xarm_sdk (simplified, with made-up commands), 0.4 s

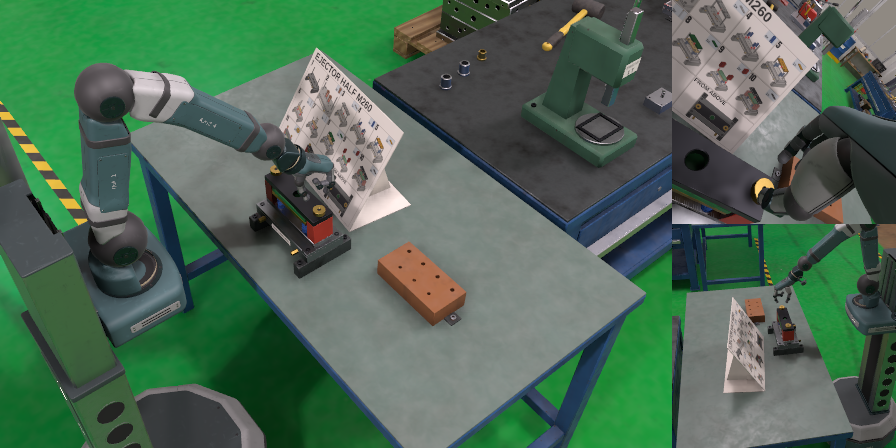R 503 -63 218, 0 0 -100, 99 -17 0, 20, tips 15 22 124, 15 72 125, 6 43 74. Base. Camera -210 -1077 1411, 42 55 -72, 79 -61 -1
arm.set_servo_cartesian([502.9, -62.8, 217.9, 179.7, 0.1, 80.1])
arm.set_gripper_position(181)
arm.move_thumb(15.5, 22.0, 124.1)
arm.move_index(15.5, 71.7, 124.8)
arm.move_middle(6.4, 43.2, 74.0)
base.move(0.0, 0.0, 0.0)

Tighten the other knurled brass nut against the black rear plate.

arm.set_servo_cartesian([508.0, 13.3, 215.3, 179.9, 0.2, 89.9])
arm.set_gripper_position(188)
arm.move_thumb(15.7, 22.2, 124.1)
arm.move_index(15.4, 71.3, 124.8)
arm.move_middle(6.4, 43.2, 74.1)
